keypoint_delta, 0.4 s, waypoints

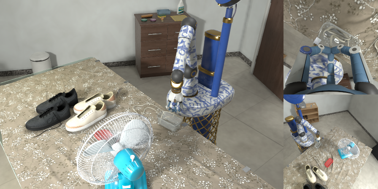R 208 1028 1372, 1 100 1, -73 0 69, 0, tips 0 -8 134, 6 4 134, -7 5 134. Camera 1154, 0 55 83, 100 0 0

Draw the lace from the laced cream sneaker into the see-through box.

R493529454492499496505499505t500508494i489493492m510494492
